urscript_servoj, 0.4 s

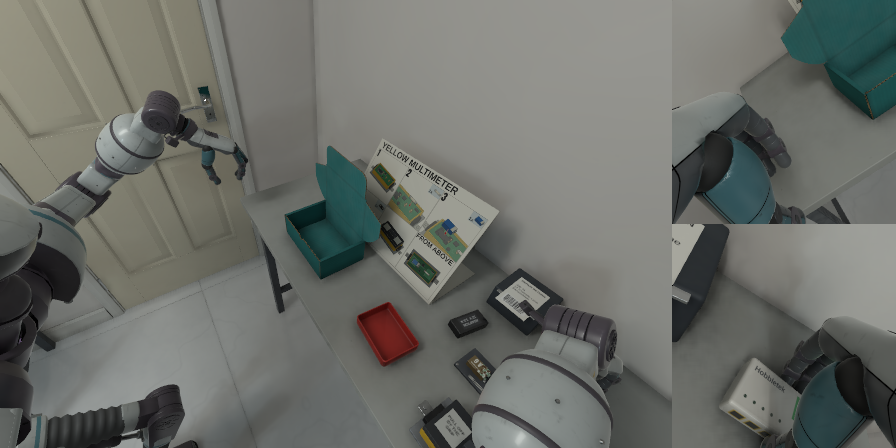R joints 116 37 -73 56 48 -71 33, 1025 -431 824, -9 -19 -98, 96 -27 -3, 54, tips 22 20 153, 30 94 154, 6 95 154. L joints 33 67 35 131 72 -95 26, 546 476 964, 0 0 -100, -100 0 0, 47, tips 22 -24 153, 30 -91 155, 6 -91 154. Torso joints 277. Base. Camera 461 -401 1516, 35 64 -68, 88 -47 1
servoj([2.0232, 0.6489, -1.2659, 0.9783, 0.8449, -1.2366, 0.5687]) # right
rq_move(140) # right
set_thumb([0.022, 0.020, 0.153]) # right
set_index([0.030, 0.094, 0.154]) # right
set_middle([0.006, 0.095, 0.154]) # right
servoj([0.5731, 1.1732, 0.6024, 2.2841, 1.2524, -1.6604, 0.4551]) # left
rq_move(155) # left
set_thumb([0.022, -0.024, 0.153]) # left
set_index([0.030, -0.091, 0.155]) # left
set_middle([0.006, -0.091, 0.154]) # left
set_torso([0.277])
set_base([0.000, 0.000, 0.0000])

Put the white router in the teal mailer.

servoj([2.0509, 0.6516, -1.2632, 0.9848, 0.8589, -1.2698, 0.5537]) # right
rq_move(176) # right
set_thumb([0.024, 0.053, 0.146]) # right
set_index([0.030, 0.072, 0.150]) # right
set_middle([0.006, 0.081, 0.151]) # right
servoj([0.5720, 1.1703, 0.6071, 2.2850, 1.2529, -1.6629, 0.4531]) # left
rq_move(154) # left
